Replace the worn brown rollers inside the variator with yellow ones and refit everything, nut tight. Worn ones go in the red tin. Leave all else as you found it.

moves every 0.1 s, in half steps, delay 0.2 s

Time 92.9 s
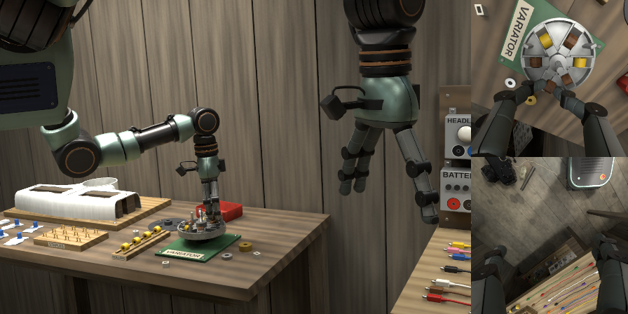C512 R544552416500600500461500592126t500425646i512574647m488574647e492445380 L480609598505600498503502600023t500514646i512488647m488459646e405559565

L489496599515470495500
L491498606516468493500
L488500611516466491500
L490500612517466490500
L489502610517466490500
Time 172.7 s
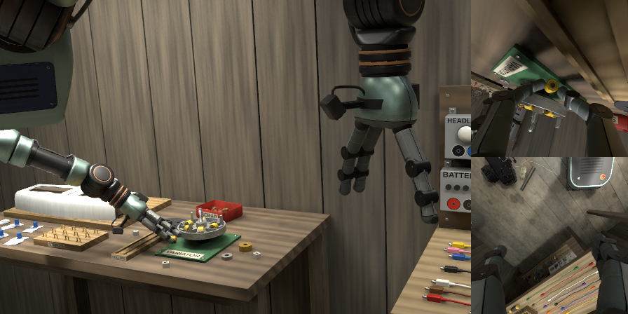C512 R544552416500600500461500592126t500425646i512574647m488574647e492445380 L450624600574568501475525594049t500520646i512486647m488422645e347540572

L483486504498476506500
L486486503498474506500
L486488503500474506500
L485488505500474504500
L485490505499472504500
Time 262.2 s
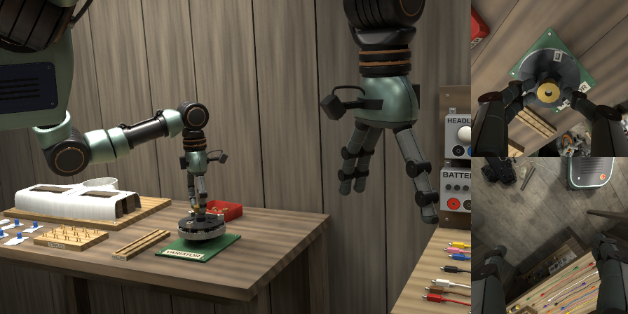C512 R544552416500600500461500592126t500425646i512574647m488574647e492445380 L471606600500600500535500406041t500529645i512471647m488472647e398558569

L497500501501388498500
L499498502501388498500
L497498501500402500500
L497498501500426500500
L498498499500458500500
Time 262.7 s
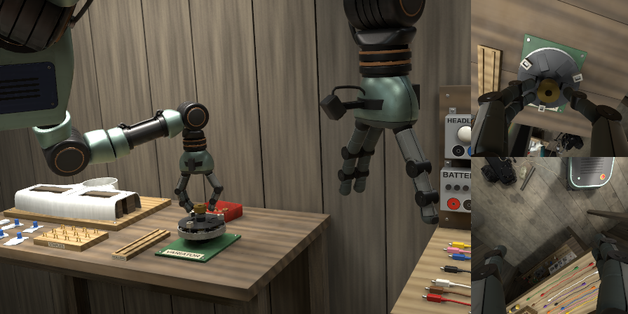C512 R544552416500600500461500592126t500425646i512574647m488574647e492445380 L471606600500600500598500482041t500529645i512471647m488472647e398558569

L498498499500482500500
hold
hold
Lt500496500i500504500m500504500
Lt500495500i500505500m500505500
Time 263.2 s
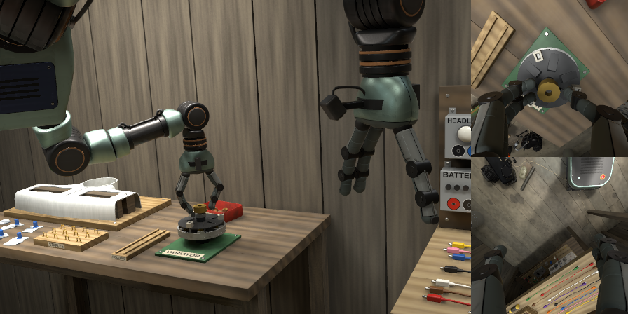C512 R544552416500600500461500592126t500425646i512574647m488574647e492445380 L471606600500600500598500518041t500529645i512471647m488472647e398558569

Lt500495500i500505500m500505500
Lt500495500i500505500m500505500
Lt500495500i500505500m500505500
Lt500498500i500505500m500505500
Li500501500m500501500
Lt500489496i500508497m500508497
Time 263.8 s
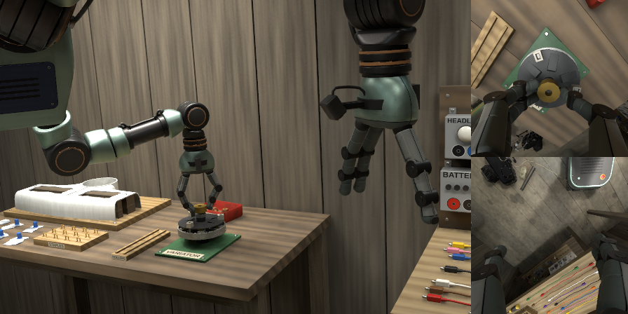C512 R544552416500600500461500592126t500425646i512574647m488574647e492445380 L471606600500600500598500518028t500523646i512478647m488478647e398558569

Lt500478491i500515494m500515494
Lt500472487i500521492m500521492
L498498499500504500500
L498498499500528500500
L498498499500556500500
L498498499500584500500
L498498499500604500500
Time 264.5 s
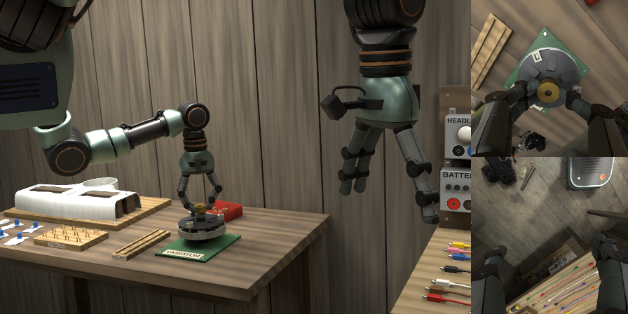C512 R544552416500600500461500592126t500425646i512574647m488574647e492445380 L471606600500600500600500510024t500521645i512480646m488480646e399558568

L496498499500612500500
L496498499501616498500
L498498499498614499500
L497498501500614500500
L497498501500614500500
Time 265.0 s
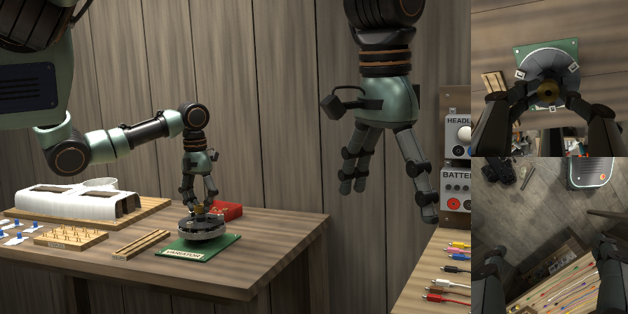C512 R544552416500600500461500592126t500425646i512574647m488574647e492445380 L471606600500600500577501436024t500521645i512480646m488480646e398558568

L498498499500614500500
L497498501500616500500
L497498501500616500500
L497498501498616499500
L497498501500616500500
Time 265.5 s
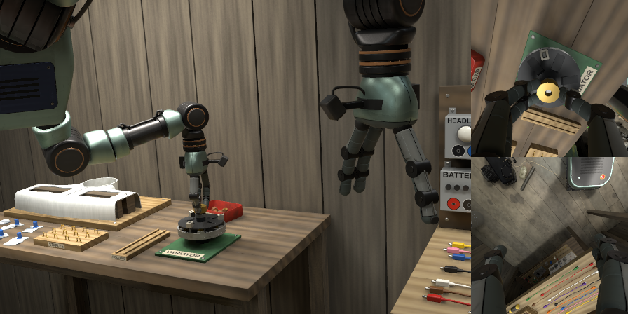C512 R544552416500600500461500592126t500425646i512574647m488574647e492445380 L470606600500600500475500403024t500521645i512480646m488480646e398558568

L497498501500614500500
L498498499500616500500
L498498499500614500500
L498498499500616500500
L498498499500616500500
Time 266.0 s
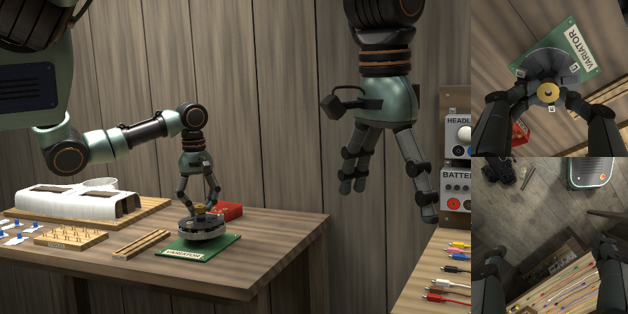C512 R544552416500600500461500592126t500425646i512574647m488574647e492445380 L470606600500600500404500472024t500521645i512480646m488480646e397558569

L498498499500614500500
L498498499500614500500
L498498499500614500500
L498498499500614500500
L498498499502614501500
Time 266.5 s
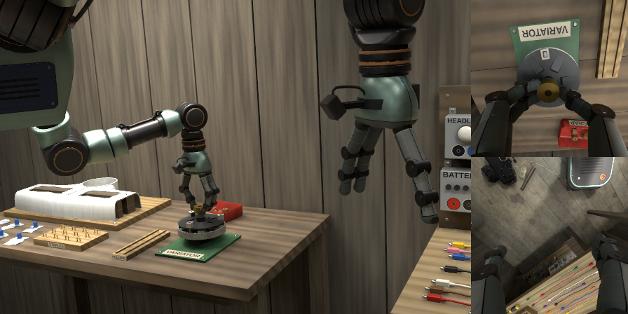C512 R544552416500600500461500592126t500425646i512574647m488574647e492445380 L470606601501600500427500568024t500521645i512480646m488480646e397558569

L498498499502614501500
L498498499502616501500
L498498499500614500500
L498498499500612500500
L498498499502596501500
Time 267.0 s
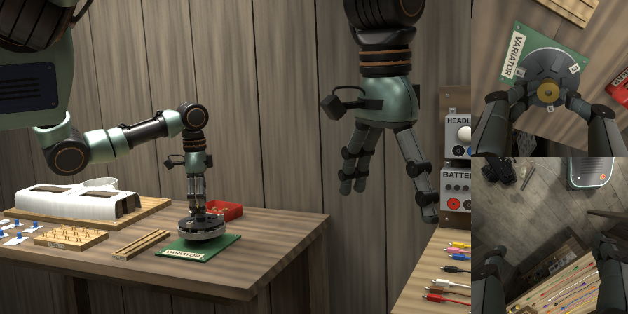C512 R544552416500600500461500592126t500425646i512574647m488574647e492445380 L471606601501600500521500598024t500521645i512480646m488480646e398558569

L498498499502576501500
L498498499500542500500
L498498499500516500500
hold
hold
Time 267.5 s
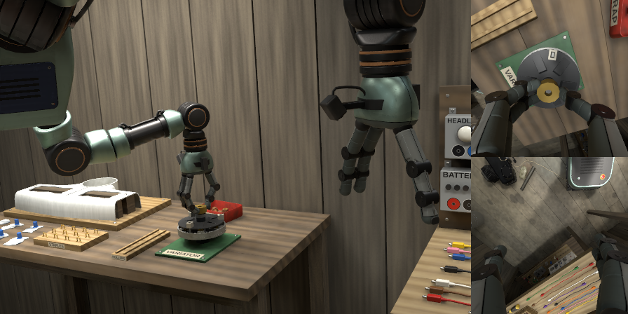C512 R544552416500600500461500592126t500425646i512574647m488574647e492445380 L471606601500600500581500559024t500521645i512480646m488480646e398558569

Lt500480492i500516495m500516495
L497498501501498498500t500493498i500505499m500506499
L497498501501496498500t500501500i500499500m500499500
L497498501500492500500t500502500i500498500m500498500
L497500501500470500500t500503500i500497500m500497500
L497500501500444500500t500503500i500496500m500496500
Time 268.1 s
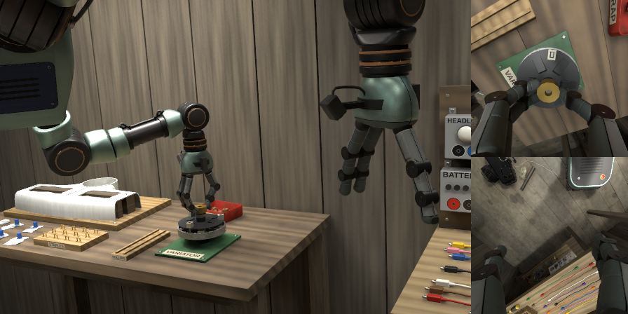C512 R544552416500600500461500592126t500425646i512574647m488574647e492445380 L471606601500600500582499558026t500522645i512478647m488479647e398558569

L496498500500418500500t500506500i500494500m500494500
L496498500500400500500i500496500
L496498499500392500500t500503500m500497500
L498498499501386498500
L498498499501386498500
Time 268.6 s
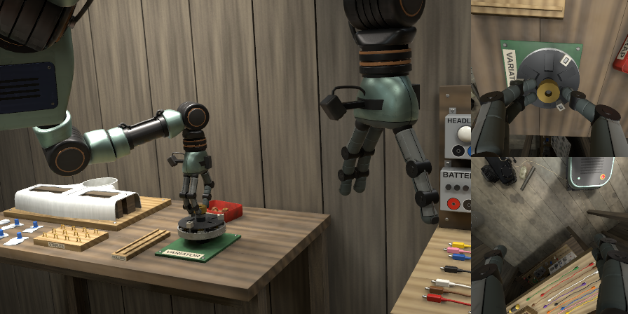C512 R544552416500600500461500592126t500425646i512574647m488574647e492445380 L471606601500600500540500592039t500528645i512472647m488472647e398558569

L496500500498386499500
L496498500498388499500
L496498500500386500500
L496498499500386500500
L497498497500384500500
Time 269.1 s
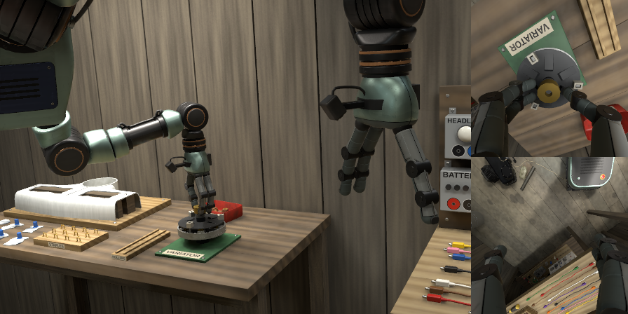C512 R544552416500600500461500592126t500425646i512574647m488574647e492445380 L470606601500600500442500581041t500529645i512472647m488472647e398558569

L498498499500384500500
L498498499500388500500
L498498499501384498500
L499498497501386498500
L498500499500384500500
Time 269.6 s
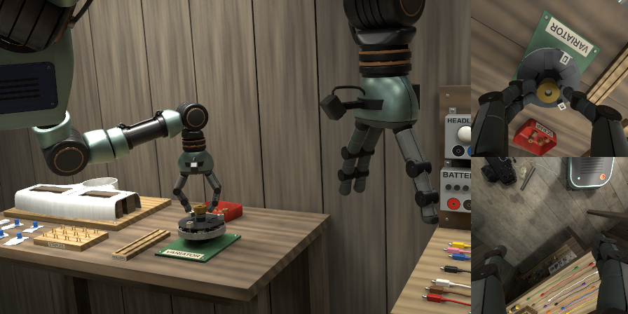C512 R544552416500600500461500592126t500425646i512574647m488574647e492445380 L470606601500600500400500492041t500529645i512472647m488472647e398558569

L498498499498384499500
L501498498498386499500
L500498500500384500500
L500498500500384500500
L498498499500384500500
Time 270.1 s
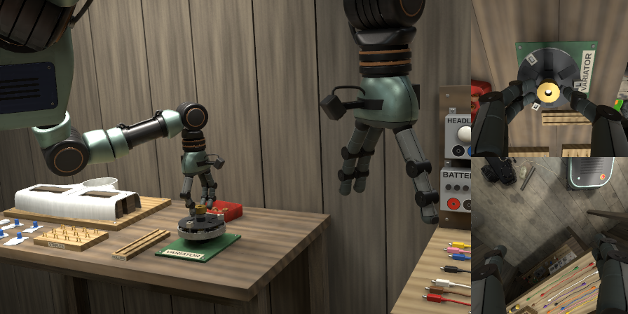C512 R544552416500600500461500592126t500425646i512574647m488574647e492445380 L470606600500600500455500411041t500529645i512472647m488472647e398558569

L498498499500384500500
L498500499500388500500
L500500500500388500500
L499498502500386500500
L499498502500386500500
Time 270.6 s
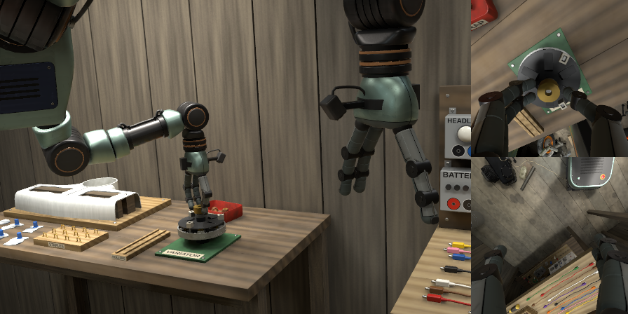C512 R544552416500600500461500592126t500425646i512574647m488574647e492445380 L471606600500600500554500416041t500529645i512472647m488472647e398558569

L497498501500386500500
L497498501500402500500
L497498501500424500500
L498500499500458500500
hold
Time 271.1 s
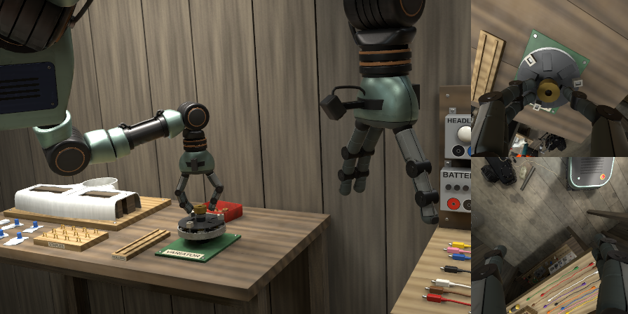C512 R544552416500600500461500592126t500425646i512574647m488574647e492445380 L471606600500600500600500498041t500529645i512472647m488472647e398558569

hold
L497498501500500500500
hold
Lt500496500i500504500m500505500
Lt500495500i500505500
Li500505500m500505500
Lt500495500i500505500m500505500
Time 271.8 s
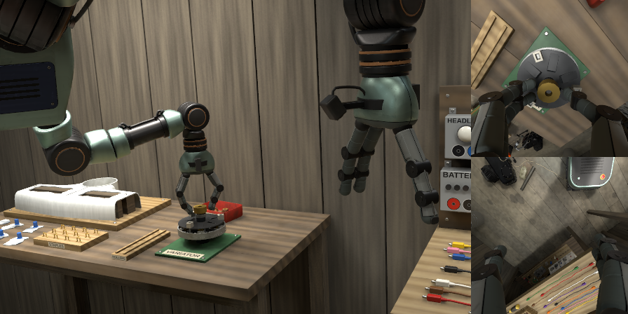C512 R544552416500600500461500592126t500425646i512574647m488574647e492445380 L471606601500600500599500517039t500528645i512472647m488472647e398558569

Lt500495500i500505500m500505500
Lt500498500i500505500m500505500
Lt500495499i500504499m500504499
Lt500484494i500512496m500512496
Lt500475488i500519492m500519492
Lt500473487i500520491m500521491
L498498499501504498500t500473488i500521492m500521492
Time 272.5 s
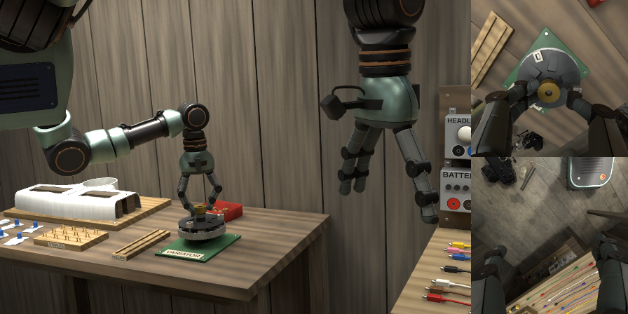C512 R544552416500600500461500592126t500425646i512574647m488574647e492445380 L471606601500600500599500517026t500522646i512479647m488479647e398558569

L498498499501528498500
L498498499500556500500m500521492
L498498499500584500500
L498498499500602500500
L496498499500612500500
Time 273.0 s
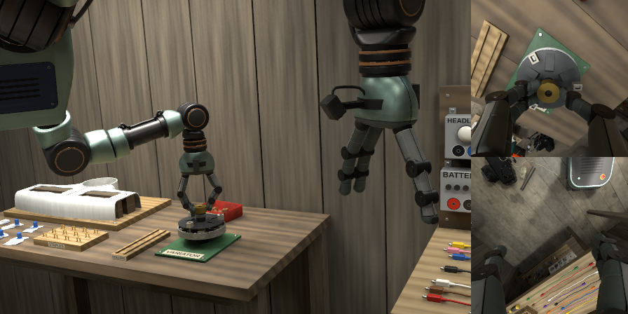C512 R544552416500600500461500592126t500425646i512574647m488574647e492445380 L471606600500600500600500497024t500521645i512480646m488480646e398558569

L496498499500616500500
L496498499501616498500
L496498499501616498500
L496498499500616500500
L498498499500614500500
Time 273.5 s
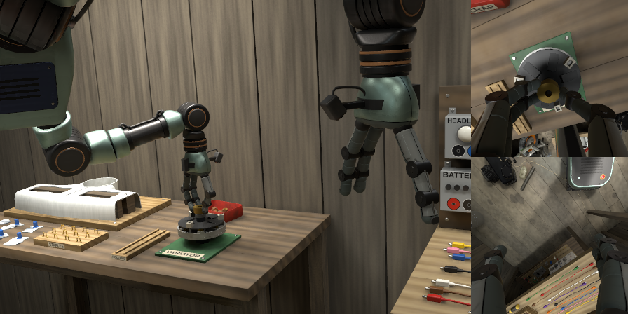C512 R544552416500600500461500592126t500425646i512574647m488574647e492445380 L471606600500600500563500422024t500521645i512480646m488480646e398558568

L497498501500616500500
L497498501500614500500
L497498501500614500500
L497498501500614500500
L497498501500616500500
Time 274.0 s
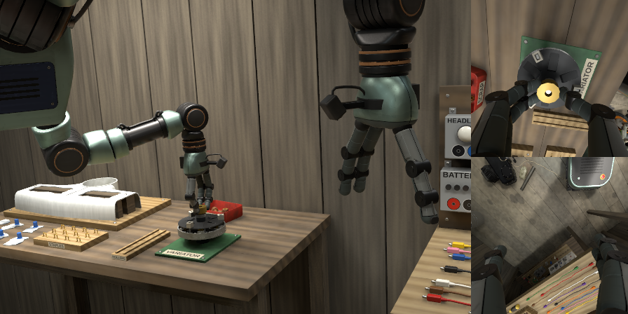C512 R544552416500600500461500592126t500425646i512574647m488574647e492445380 L470606600500600500464500407024t500521645i512480646m488480646e398558568

L497498501500614500500
L497498501500614500500
L497498501500614500500
L497498501500616500500
L500498500500614500500
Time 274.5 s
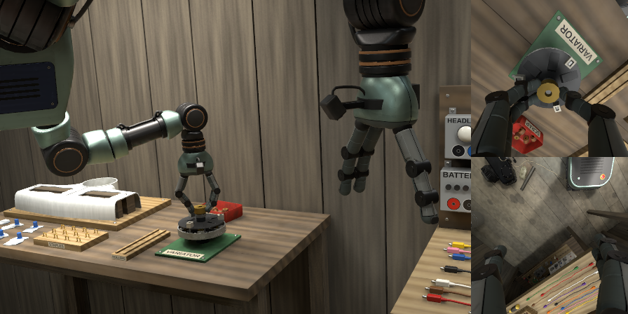C512 R544552416500600500461500592126t500425646i512574647m488574647e492445380 L470606600500600500402500482024t500521645i512480646m488480646e397558569

L500498500500614500500
L500498500502614501500
L500498500502614501500
L498498499500614500500
L498498499500616500500
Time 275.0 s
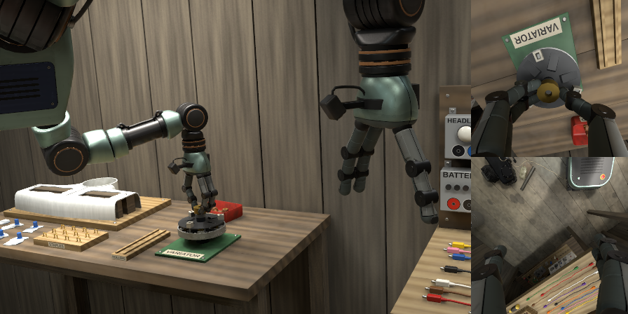C512 R544552416500600500461500592126t500425646i512574647m488574647e492445380 L470606601501600500443500582024t500521645i512480646m488480646e398558569

L498498499500614500500
L498498499502616501500
L498498499502612501500
L498498499500596500500
L498498499500576500500
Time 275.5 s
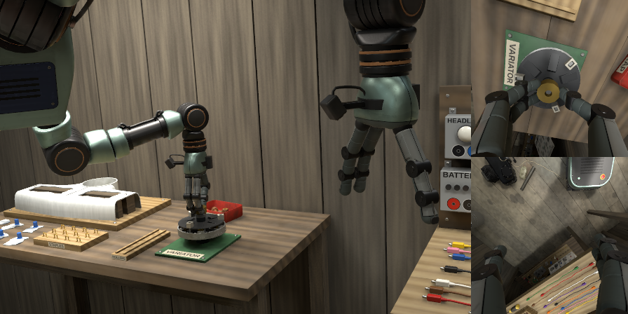C512 R544552416500600500461500592126t500425646i512574647m488574647e492445380 L471607601500600500540500592024t500521645i512480646m488480646e398558569

L498498499500546500500
hold
hold
hold
L498498499501498498500t500486495i500511497m500511497
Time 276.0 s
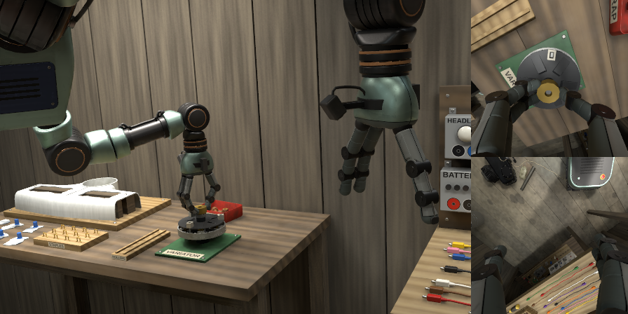C512 R544552416500600500461500592126t500425646i512574647m488574647e492445380 L471607601500600500583500556024t500521645i512480646m488480646e399558569

L498498499501496498500t500501500i500501500m500501500
L498498499500496500500t500501500i500499500m500499500
L498498499500492500500t500502500i500498500m500497500
L497498501500472500500t500502500i500496500m500496500
L497498501500446500500t500505500i500494500m500494500
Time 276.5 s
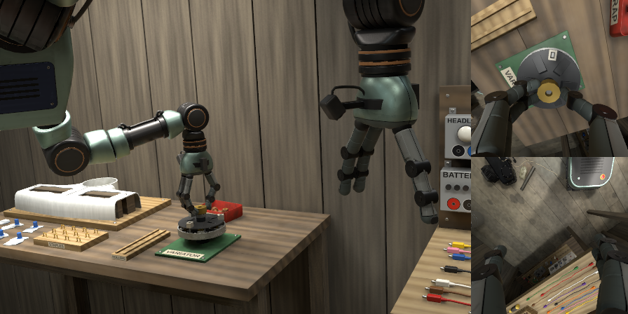C512 R544552416500600500461500592126t500425646i512574647m488574647e492445380 L471606601500600500581500558028t500524645i512478647m488478647e398558569

L497498501500418500500t500506500i500494500
L497498501500398500500t500504500i500496500
L496498500500390500500i500499500
L496498500500388500500
L496500499500388500500
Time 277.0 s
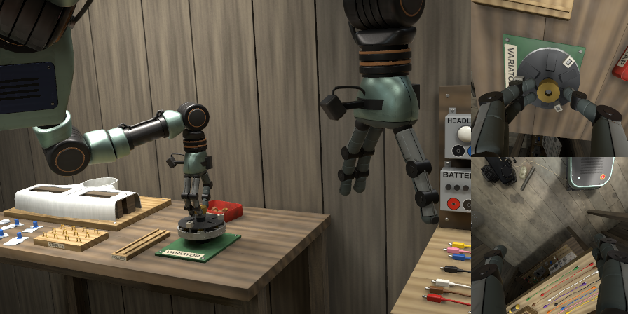C512 R544552416500600500461500592126t500425646i512574647m488574647e492445380 L471606601500600500529500596041t500529645i512471647m488472647e398558569

L496500499501384498500
L496498499501386498500
L496498500500384500500
L498498499498386499500
L498498499500386500500
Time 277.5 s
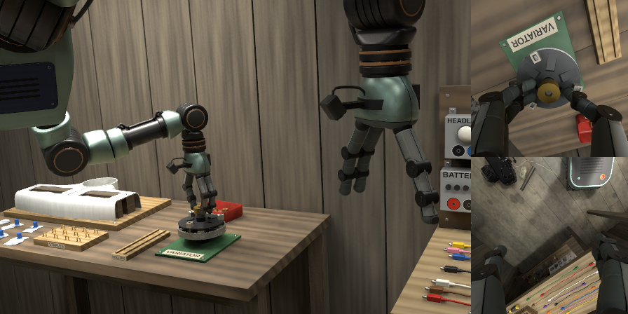C512 R544552416500600500461500592126t500425646i512574647m488574647e492445380 L470606601500600501434500575041t500530645i512472647m488472647e397558569

L498498499500384500500
L498498499500386500500
L498498499501386498500
L499498497501386498500
L499498497498384499500
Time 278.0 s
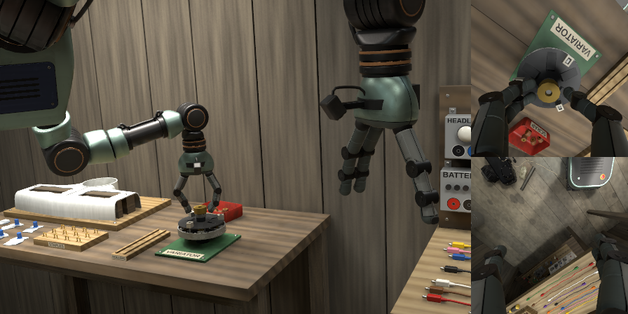C512 R544552416500600500461500592126t500425646i512574647m488574647e492445380 L470606601500600500402500482041t500530645i512472647m488472647e398558569

L499498497498384499500
L498498499500388500500
L498500499500384500500
L500500500500384500500
L500498500500384500500
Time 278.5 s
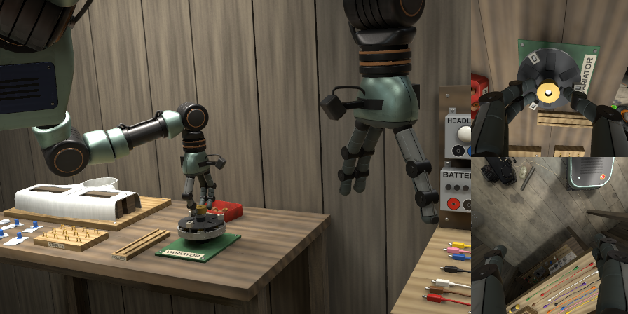C512 R544552416500600500461500592126t500425646i512574647m488574647e492445380 L470606600500600500464500407041t500530645i512472647m488472647e398558568

L500498500500384500500
L498498499500386500500
L497498501500384500500
L497498501501386498500
L499500502501384498500
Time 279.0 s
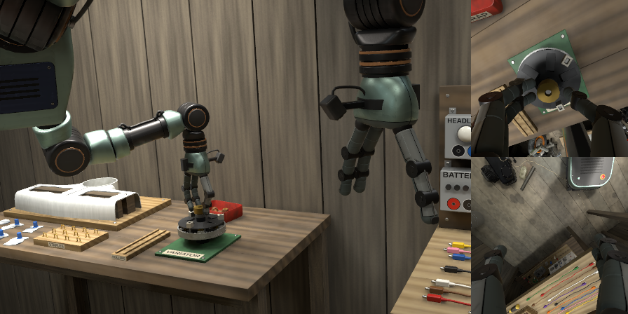C512 R544552416500600500461500592126t500425646i512574647m488574647e492445380 L471606600500600500554500416041t500530645i512472647m488472647e398558568

L499500502500390500500
L499498502500404500500
L498498499500426500500
L498498499500456500500
hold
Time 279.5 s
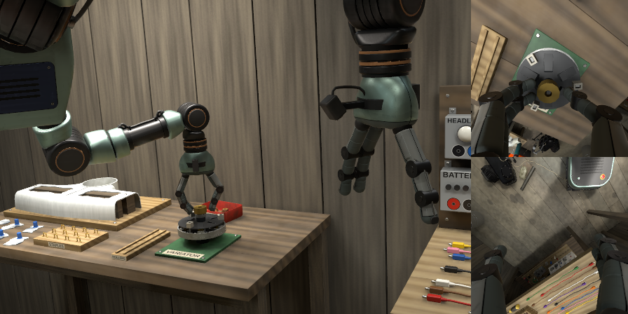C512 R544552416500600500461500592126t500425646i512574647m488574647e492445380 L471606601500600500600500498041t500530645i512472647m488472647e398558568

hold
hold
Lt500495500i500505500m500505500
hold
Lt500495500i500505500m500505500
Lt500495500i500505500m500505500
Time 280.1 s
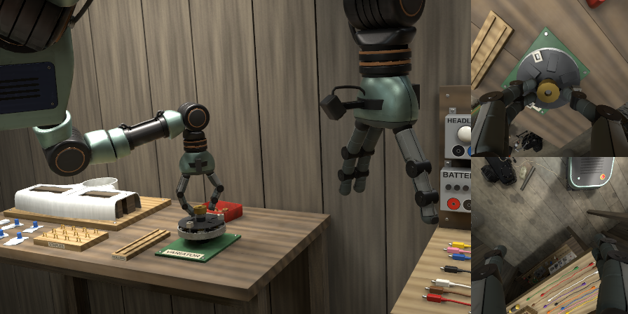C512 R544552416500600500461500592126t500425646i512574647m488574647e492445380 L471606601500600500598500517039t500529645i512473647m488473647e399558568

Lt500495500i500505500m500505500
Lt500498500i500501500m500501500
Lt500491497i500508497m500508497
Lt500481492i500516494m500516494
Lt500473487i500522491m500522491
Li500521492m500521492
L498498499500514500500m500521492
L496498499500542500500
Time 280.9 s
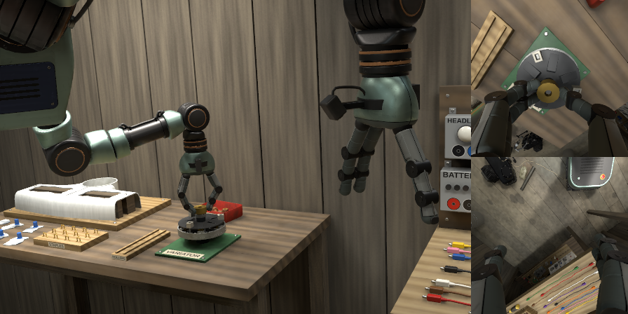C512 R544552416500600500461500592126t500425646i512574647m488574647e492445380 L471606601500600500598500517025t500521645i512479646m488479646e399558568

L496498499500570500500i500521492
L496498499500596500500
L496498499500610500500
L496498499500614500500
L498498499500614500500
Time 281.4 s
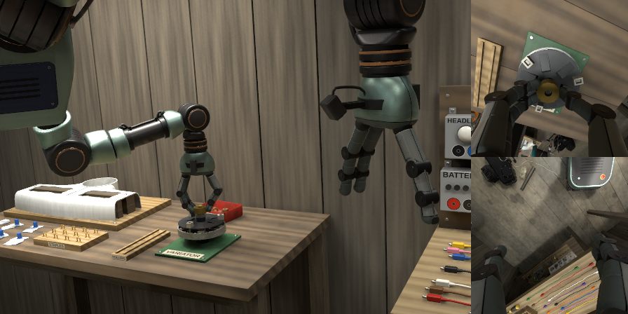C512 R544552416500600500461500592126t500425646i512574647m488574647e492445380 L471607600500600500596500472024t500521644i512479646m488480646e399558568

L498498499498614499500
L497498501498616499500
L497498501501616498500
L497498501501616498500
L497498501500616500500
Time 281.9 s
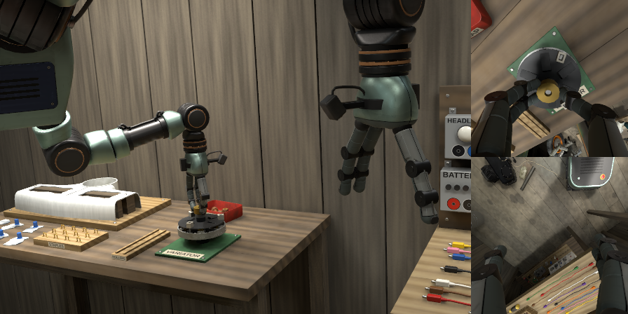C512 R544552416500600500461500592126t500425646i512574647m488574647e492445380 L471607600500600500526500403024t500521644i512479646m488480646e398558568

L497498501500616500500
L497498501500614500500
L497498501500614500500
L497498501500612500500
L497498501500616500500
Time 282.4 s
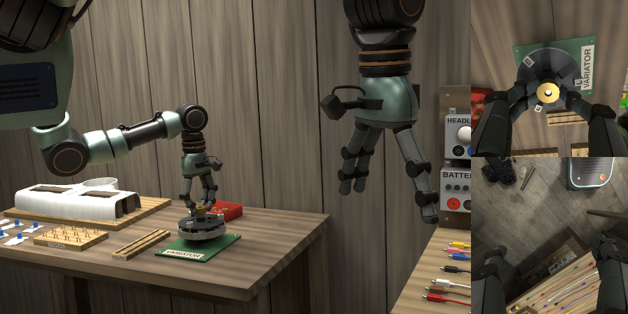C512 R544552416500600500461500592126t500425646i512574647m488574647e492445380 L470607600500600500430501429024t500521644i512479646m488480646e397558568

L498498499500616500500
L500498500500616500500
L500498500500614500500
L500498500500614500500
L500498500502616501500
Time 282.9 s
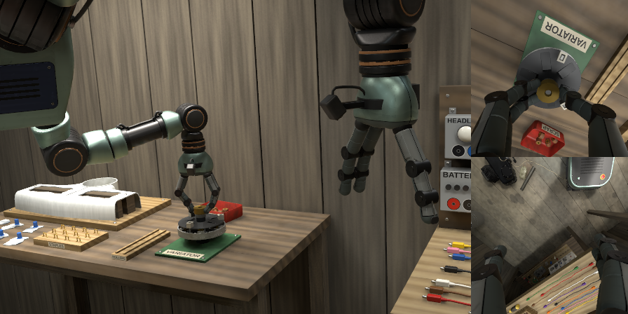C512 R544552416500600500461500592126t500425646i512574647m488574647e492445380 L470607601501600500401501513024t500521644i512479646m488480646e397558569

L498498499502614501500
L498498499500614500500
L498498499500614500500
L498498499502614501500
L499498497502616501500
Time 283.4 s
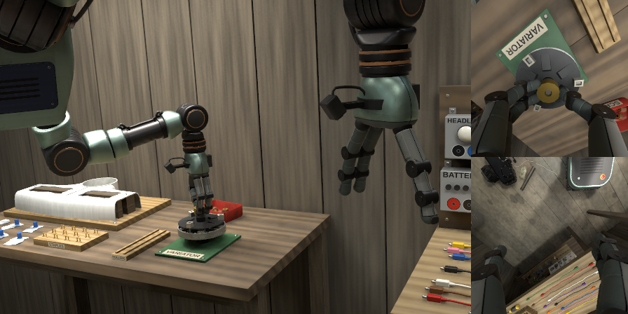C512 R544552416500600500461500592126t500425646i512574647m488574647e492445380 L471607601501600500470500595024t500521644i512479646m488480646e398558569

L499498497500616500500
L498498499500608500500
L498498499500586500500
L498498499502558501500
L498498499500528500500
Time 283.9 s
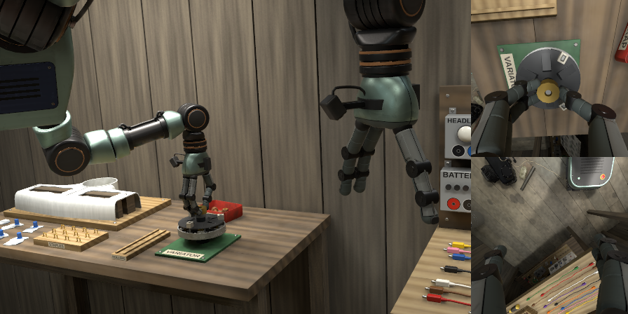C512 R544552416500600500461500592126t500425646i512574647m488574647e492445380 L471607601500600500565500576024t500521644i512479646m488480646e398558569

hold
hold
Lt500481493i500516495m500516495
L496498499501498498500t500493498i500506499m500506499
L498498499501496498500t500501500i500499500m500499500
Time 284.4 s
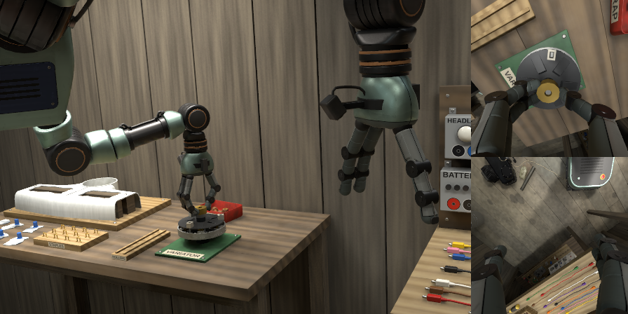C512 R544552416500600500461500592126t500425646i512574647m488574647e492445380 L471607601500600500583500556024t500521644i512479646m488480646e399558569

L497498501500492500500t500502500i500498500m500498500
L497498501500472500500t500502500i500497500m500497500
L497498501500446500500t500503500i500496500m500496500
L497498501500418500500t500505500i500495500m500495500
L496498500500400500500
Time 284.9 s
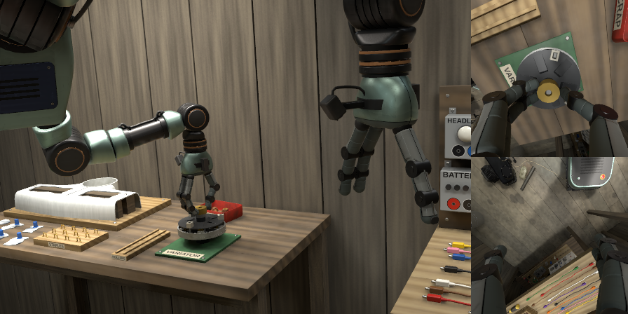C512 R544552416500600500461500592126t500425646i512574647m488574647e492445380 L471607601500600500574500568031t500524645i512476647m488476647e398558569

L496500500500392500500
L496500500500390500500
L496498500500386500500
L496498499500388500500t500501500
L498498499500388500500
